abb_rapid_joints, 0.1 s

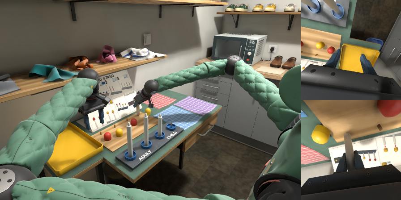R joints 110 39 -115 97 -115 57 -110, 955 -183 83, 64 0 -77, 0 100 0, 21. L joints 108 46 -95 99 -77 95 -127, 791 226 193, 0 -1 -100, 1 100 -1, 60. Torso joints 476. Base. Camera 114 603 645, 61 -67 -42, -74 -67 0
T_ROB_R: MoveAbsJ [109.6,38.8,-114.6,97.4,-115.0,56.6,-110.0], vmax, fine, tool0;
T_ROB_R: g_MoveTo 20.7;
T_ROB_L: MoveAbsJ [108.0,45.8,-94.8,99.2,-76.7,95.4,-126.8], vmax, fine, tool0;
T_ROB_L: g_MoveTo 59.7;
Set_torso [476.2];
Set_base [0.0,0.0,0.0];

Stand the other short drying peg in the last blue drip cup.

T_ROB_R: MoveAbsJ [110.7,38.8,-114.8,97.6,-113.9,56.9,-110.4], vmax, fine, tool0;
T_ROB_R: g_MoveTo 0.0;
T_ROB_L: MoveAbsJ [108.0,45.9,-94.8,99.3,-76.8,95.3,-126.7], vmax, fine, tool0;
Set_torso [477.9];
Set_base [-0.2,0.0,0.0];
